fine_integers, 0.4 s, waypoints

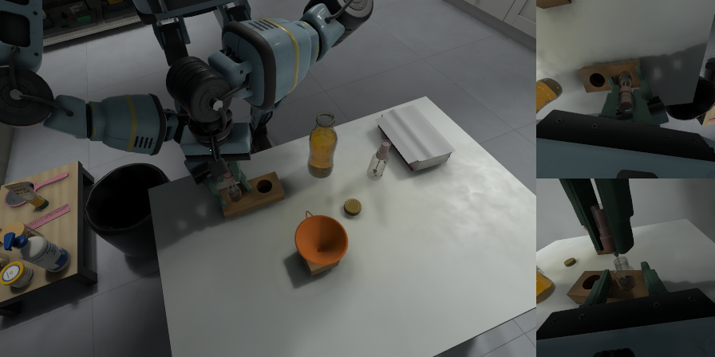R 521 -89 48, 95 24 -21, 24 -97 1, 52. L 514 -88 111, -1 0 -100, -36 -93 0, 23. Base. Camera 862 -95 565, -56 14 -82, 35 93 -8
52147,-8865,4776,-23129,-2933,-18748,5232,51374,-8803,11083,-30858,5820,149,2272,0,0,0

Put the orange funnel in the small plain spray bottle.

49178,-9809,6901,-23883,-3043,-17886,5594,53467,-5568,17534,-31267,7051,-22,1288,-22,13,0
